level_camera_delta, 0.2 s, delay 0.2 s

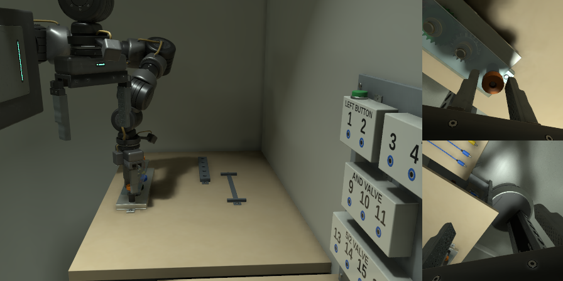R -198 160 670, 0 100 0, -64 0 -77, 110. L -237 449 1107, 0 100 0, 54 0 -84, 37. Base. Camera 517, 0 27 96, 100 0 0

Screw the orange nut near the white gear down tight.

R500500500 L500500500500492500463 B500500500
